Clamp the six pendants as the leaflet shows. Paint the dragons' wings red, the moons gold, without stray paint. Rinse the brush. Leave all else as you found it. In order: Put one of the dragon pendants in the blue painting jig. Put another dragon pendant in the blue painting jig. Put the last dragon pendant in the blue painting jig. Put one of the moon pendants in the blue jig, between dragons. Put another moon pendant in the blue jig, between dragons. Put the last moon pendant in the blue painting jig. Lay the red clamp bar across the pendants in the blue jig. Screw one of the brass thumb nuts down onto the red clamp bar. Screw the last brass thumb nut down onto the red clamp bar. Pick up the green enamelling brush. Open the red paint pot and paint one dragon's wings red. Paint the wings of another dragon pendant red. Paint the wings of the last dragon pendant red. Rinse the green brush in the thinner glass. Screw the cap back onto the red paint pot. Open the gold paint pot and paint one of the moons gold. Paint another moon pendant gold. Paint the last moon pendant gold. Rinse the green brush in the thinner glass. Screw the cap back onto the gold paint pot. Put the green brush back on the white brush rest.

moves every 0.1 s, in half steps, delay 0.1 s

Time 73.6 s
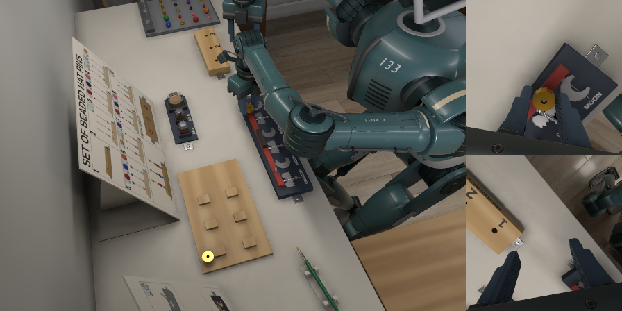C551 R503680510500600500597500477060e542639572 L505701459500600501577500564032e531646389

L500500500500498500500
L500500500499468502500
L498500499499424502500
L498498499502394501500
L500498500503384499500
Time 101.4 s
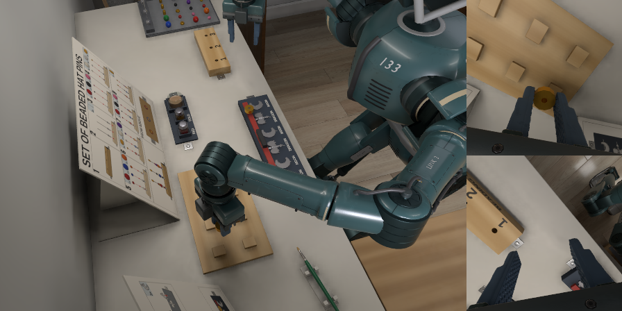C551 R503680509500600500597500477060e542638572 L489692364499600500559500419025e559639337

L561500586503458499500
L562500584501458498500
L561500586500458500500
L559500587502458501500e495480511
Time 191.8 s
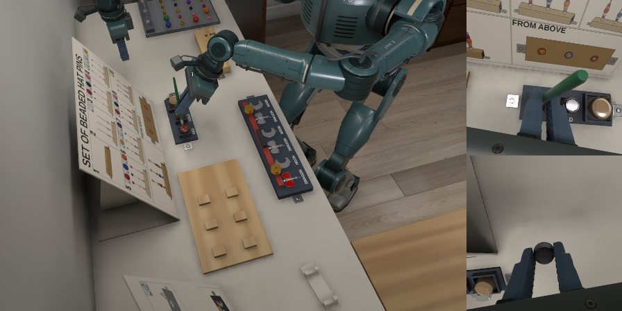C551 R415683502500600500464500593024e459635561 L459685444444582490483500599007e562646428

hold
L500500500
hold
hold
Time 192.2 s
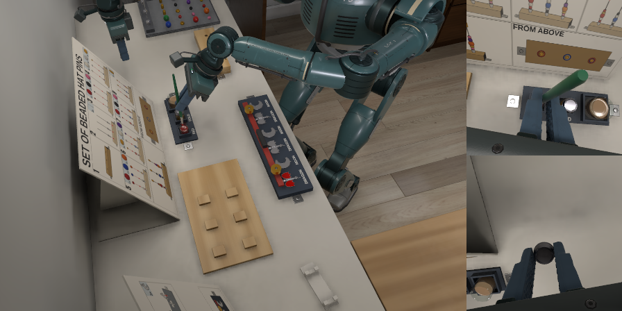C551 R415683502500600500464500593024e459635561 L459683444444582490483500599007e561645428

hold
L500496500
L503478499
L509460497500496500500
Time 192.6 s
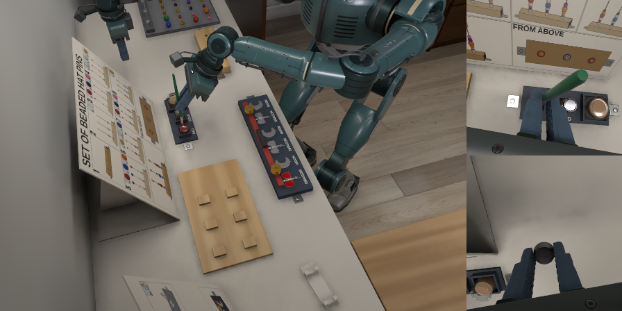C551 R415683502500600500464500593024e459635561 L459683444444582490483500599007e562645428

L541464483500478500500
L574480471500460500500
L595494463500450500500
L602500463500448500500
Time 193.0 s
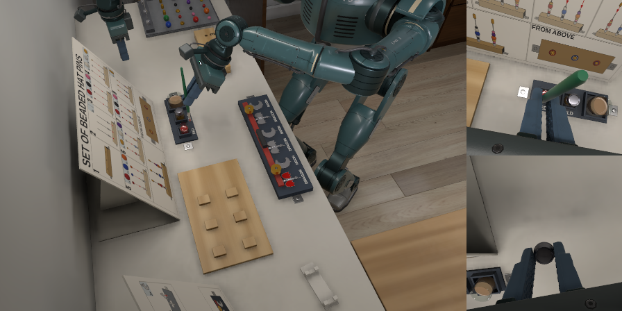C551 R415683502500600500464500593024e459636561 L467676441445582482468500595007e567640424

L604500463501446498500
L606502462501444498500
L606502462501444498500
L608502462501446498500
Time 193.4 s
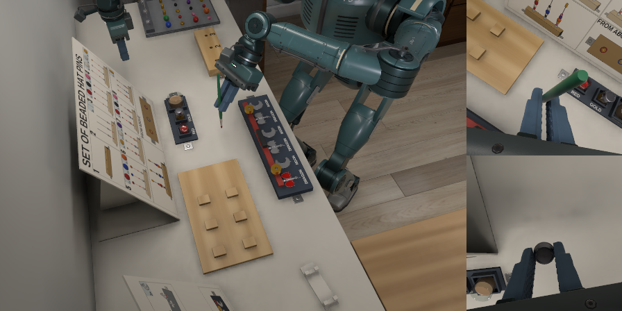C551 R415683502500600500464500593024e459636561 L489676434456582463435499576007e578636417

L607500464501446498500
L605504466501446498500
L589518471501454498500
L570536478501464498500
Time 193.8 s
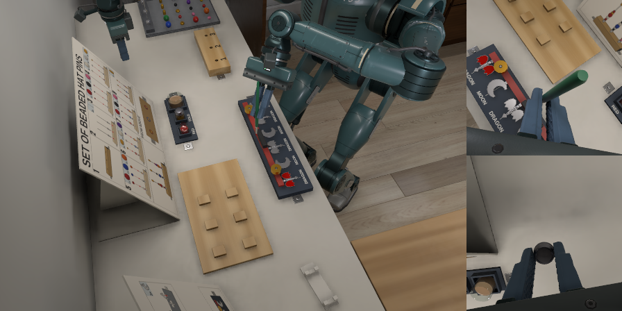C551 R415683502500600500464500593024e459636561 L512676426474582449411499545007e588634413

L540548487500478500500
L514548496
L502534501
L500518500
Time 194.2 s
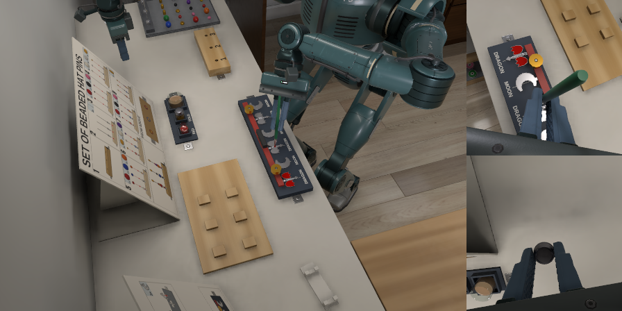C551 R415683502500600500464500593024e459636561 L521685423483582445404500529007e592638411

L498508499
hold
hold
L500502500
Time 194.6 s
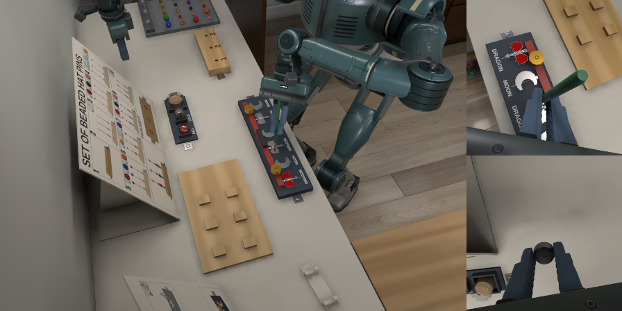C551 R415683502500600500464500593024e459635561 L521687424483582445404500529007e592639410

hold
L497502491
L495502484
L492502485
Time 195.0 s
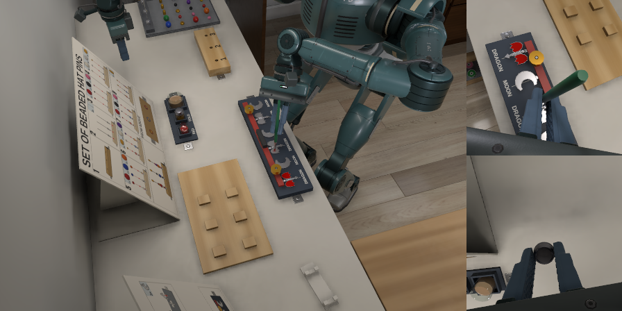C551 R415683502500600500464500593024e459636561 L521687423483582445404500530007e592639410

L493502496
L491502503
L489502509
L493502510
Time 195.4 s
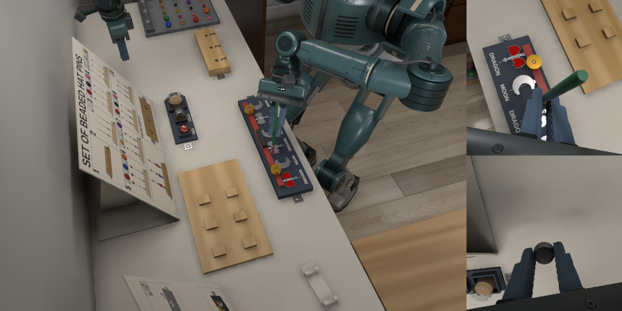C551 R415683502500600500464500593024e459636561 L520687422483582445404500529007e591639411

L498502508
L509502505
L520502504
L524502503
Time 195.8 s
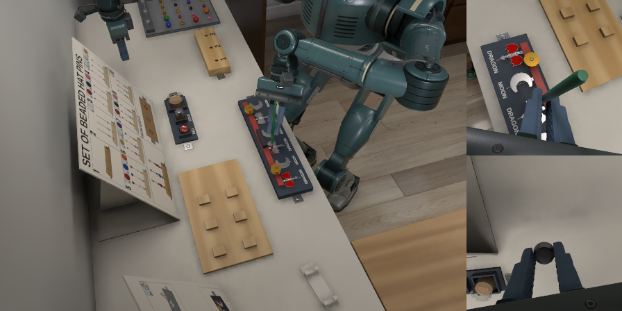C551 R415683502500600500464500593024e459635561 L519687423483582445404500530007e590639411

L524502503501500498500
L518502502
hold
L497502501
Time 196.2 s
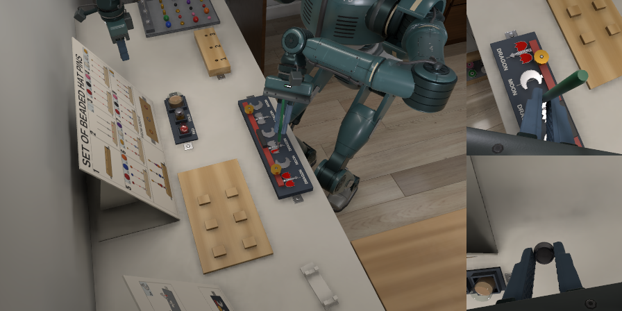C551 R415683502500600500464500593024e459636561 L524687424482582445405499530007e594639410

L491502501
L489502496
L490502491
L501502490
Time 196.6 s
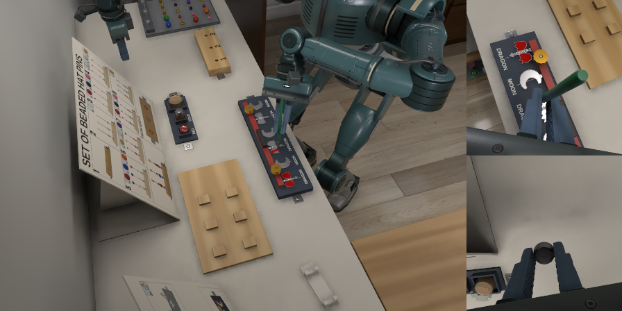C551 R415683502500600500464500593024e459635561 L523687424483582445404500529007e593639410

L511502491
L513502493
hold
L497502501
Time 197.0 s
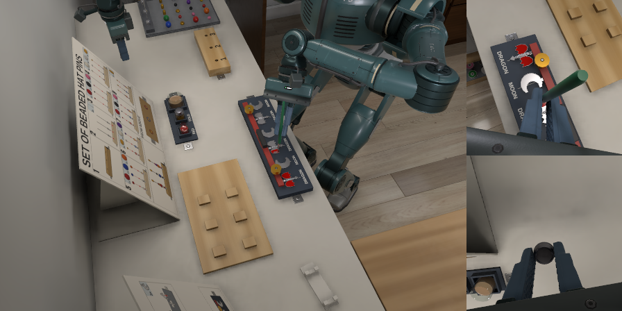C551 R415683502500600500464500593024e459635561 L524687422482582445405499530007e595639409

L494502505
L497502501
L503502497
L505502497
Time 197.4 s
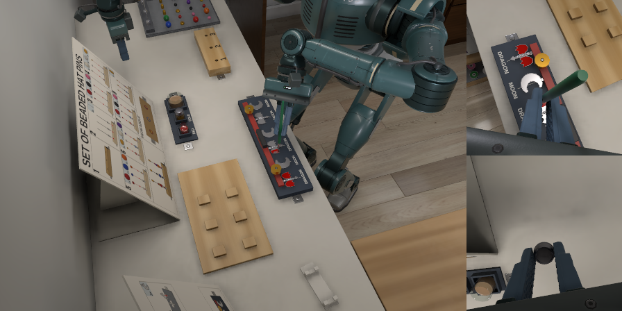C551 R415683502500600500464500593024e459635561 L523687422483582445404500529007e594639410

hold
L497502501
L493502502
L498502499
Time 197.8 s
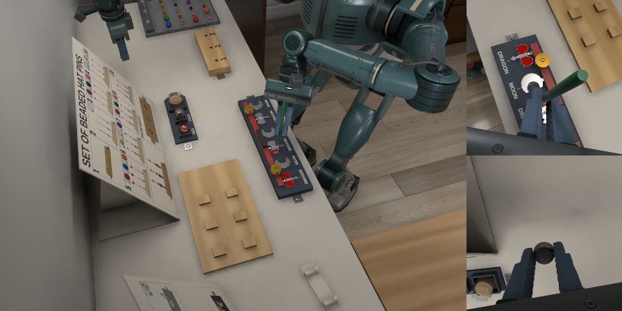C551 R415683502500600500464500593024e459635561 L524687422483582445404499530007e595639409

L505502497
hold
hold
L493502496
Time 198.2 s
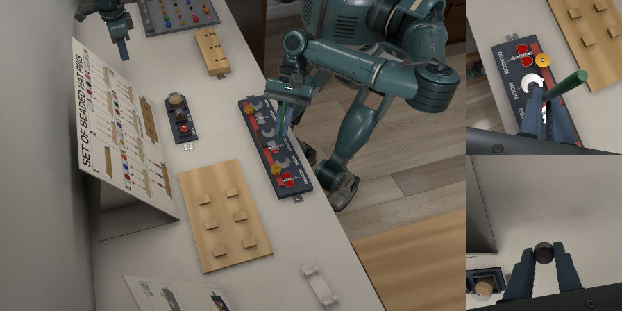C551 R415683502500600500464500593024e459635561 L524687422482582445405499530007e595639409

L483502495
L476502497
L477502499
L485502502
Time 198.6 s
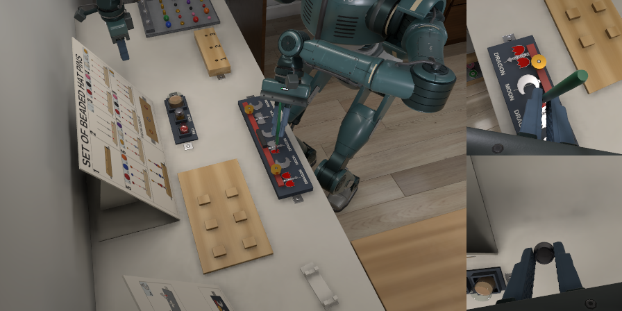C551 R415683502500600500464500593024e459635561 L521687422483582445404500529007e593639410

L494500500
L500490500
L504478501
L506480502
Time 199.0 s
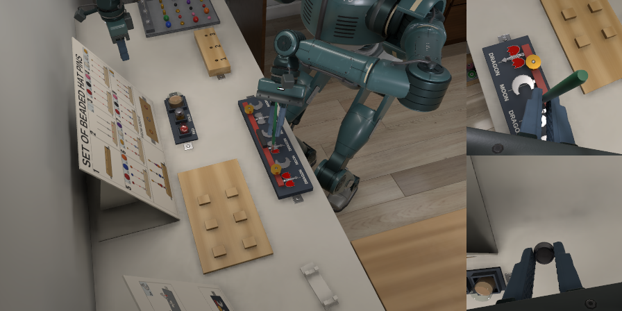C551 R415683502500600501464500593024e459636561 L520686422483582445404500530007e591639411

hold
hold
hold
L500476500
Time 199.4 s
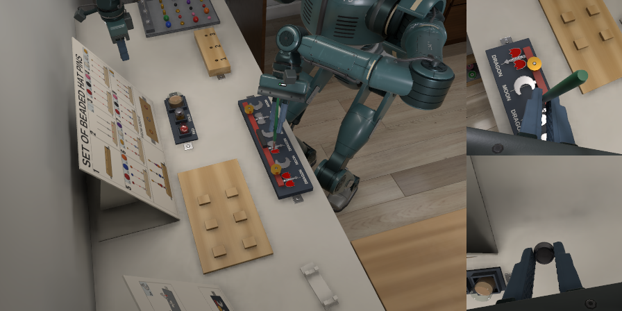C551 R415683502500600500464500593024e459635561 L520684422483582445404500530007e592638411

L493456502500504500500
L458458514500522500500
L420476527498540499500
L394490538498552499500
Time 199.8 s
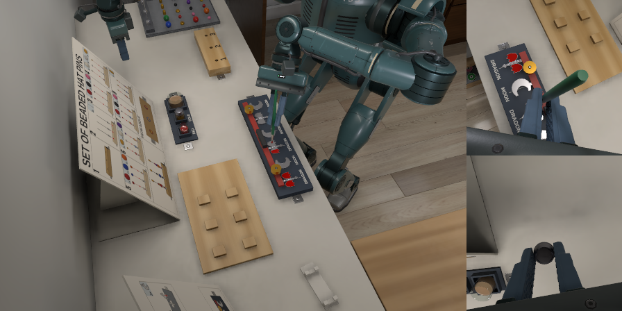C551 R415683502500600500464500593024e459635561 L517677423480582447407500536007e591635412

L386496542500558500500
L384500543499560502500
L384500543499562502500
L386500544499562502500
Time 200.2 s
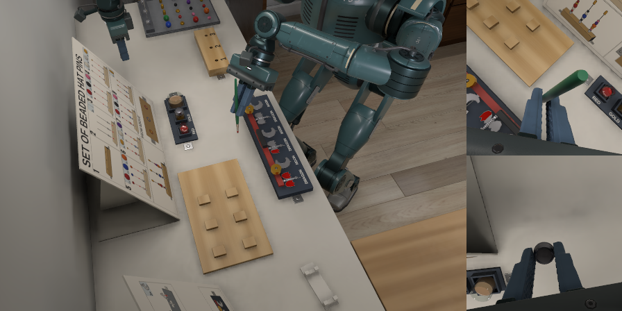C551 R415683502500600501464500593024e459635561 L494676431461582458428501569007e580635416

L386500544501560503500
L388502545501560503500
L395506543499556502500
L427524532499540502500
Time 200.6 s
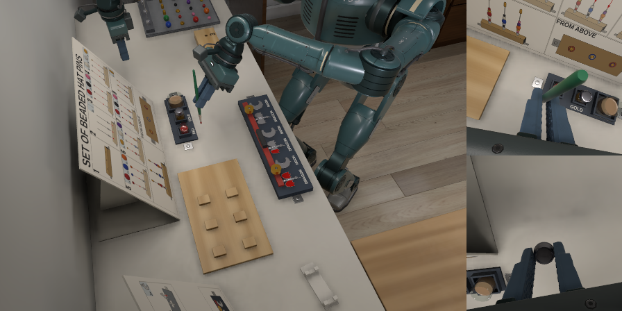C551 R415683502500600501464500593024e459635561 L470676440447582480464500593007e568639423

L462544515499522502500
L486554504
L497552501
L501532503
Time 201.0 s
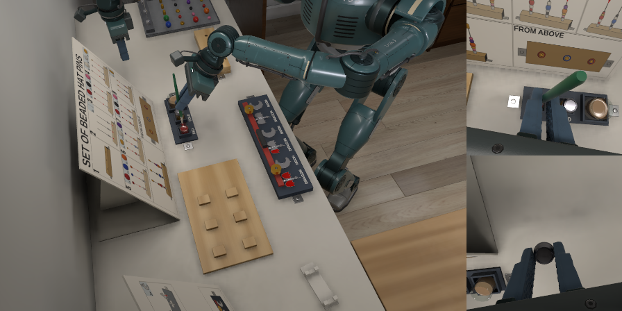C551 R415683502500600500464500593024e459635561 L459683444443582490483500599007e562645428

hold
hold
hold
L501490498
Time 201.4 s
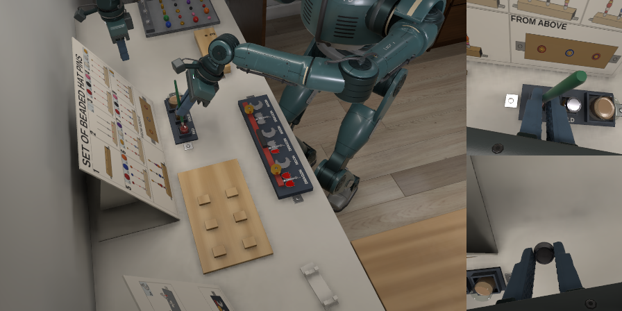C551 R415683502500600500464500593024e459635561 L459688445443582490483500599007e562647427

L500482500
L500476500
L500478500
hold
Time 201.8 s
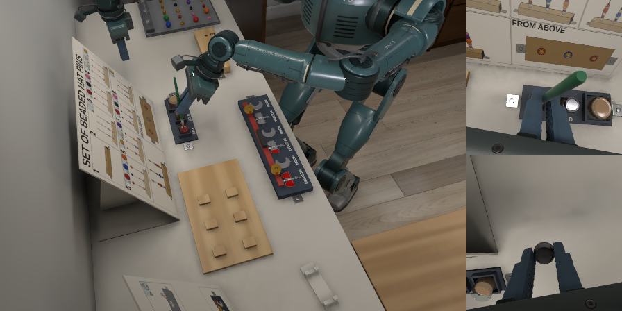C551 R415683502500600500464500593024e459635561 L459684444443582490483500599007e562646427

L500496500
hold
hold
hold
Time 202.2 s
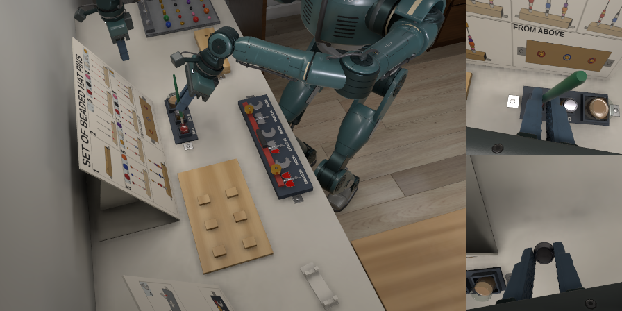C551 R415683502500600500464500593024e459635561 L459683444443582490483500599007e562645427

hold
L500478500
L507458498500496500500
L538462487500480500500
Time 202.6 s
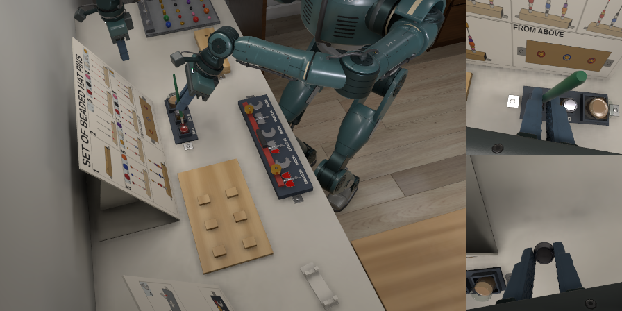C551 R415683502500600501464500593024e459636561 L459681444443582490483500599007e562644428

L573482473501460498500
L595492463500450500500
L602498463500446500500
L604500463501446498500
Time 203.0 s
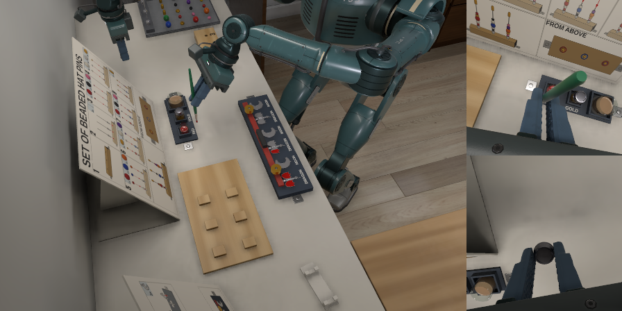C551 R415683502500600500464500593024e459636561 L472676440447581477460500592007e570638422

L606500462501446498500
L608502462501446498500
L607502464501444498500
L607502464501444498500
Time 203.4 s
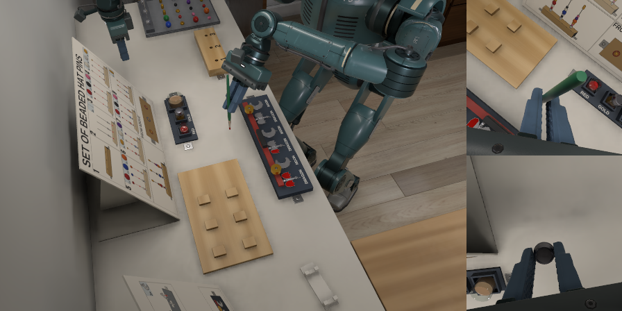C551 R415683502500600500464500593024e459636561 L495676432459582459428500570007e581635416

L605504466500446500500
L589518471500454500500
L563536478501464498500
L534548485501478498500
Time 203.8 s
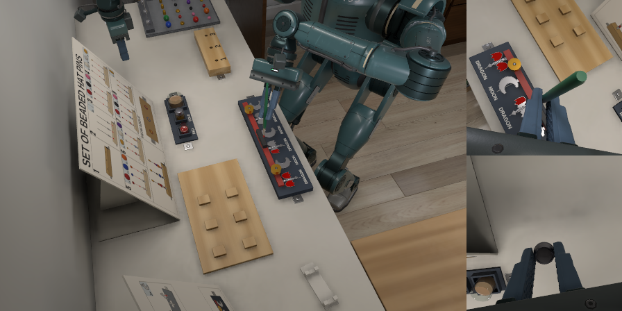C551 R415683502500600500464500593024e459636561 L516677426477581447408499539007e590634412

L510548495
L500534500
L497518501
L500508500
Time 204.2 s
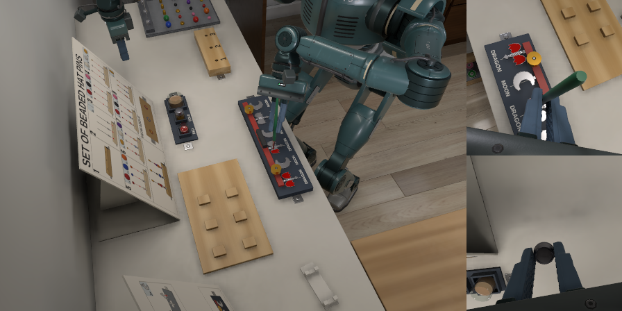C551 R415683502500600501464500593024e459635561 L520686424483582445404500529007e590638411

L500504500
hold
hold
L497502503
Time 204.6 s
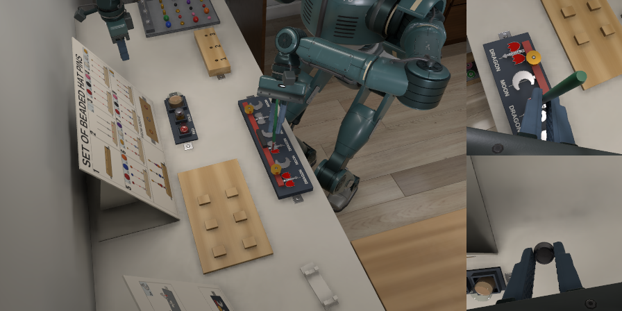C551 R415683502500600500464500593024e459635561 L520687424483581445404500529007e590638411

L492502504
L492502500
L495502494
L497502497
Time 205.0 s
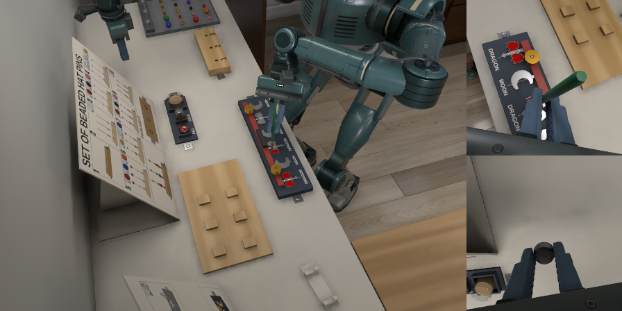C551 R415683502500600500464500593024e459636561 L519687424483582445404501529007e589638411

L501502503
L508502507
L515502507
L519502506
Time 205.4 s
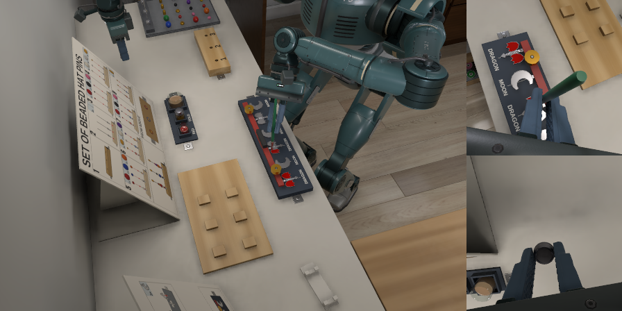C551 R415683502500600500464500593024e459636561 L520687424483581444404500530007e590638411

L520502504
L513502504
hold
L499502496
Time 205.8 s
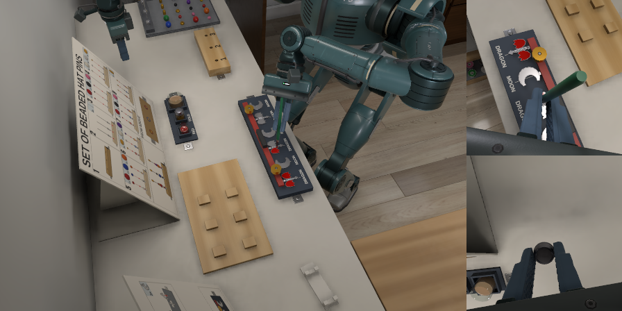C551 R415683502500600500464500593024e459635561 L523687426482581445404499530007e592638410

L498502493
L501502496501500498500
L503502503
hold
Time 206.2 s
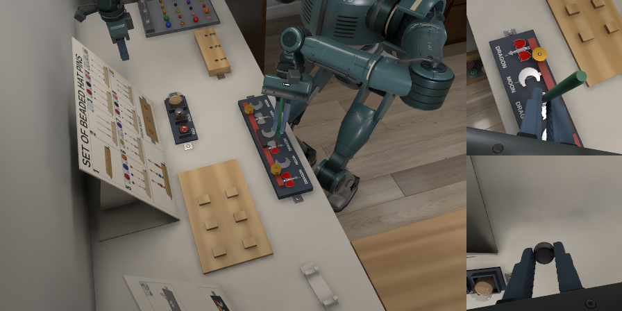C551 R415683502500600500464500593024e459635561 L523687425483582445405500530007e592638410

hold
L499502497
L497502495
L499502497
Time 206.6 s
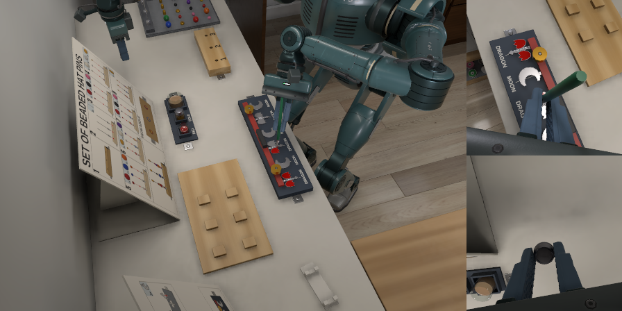C551 R415683502500600500464500593024e459635561 L523687425483582445405500530007e592638410

L503502503
hold
L502502501
L494502498
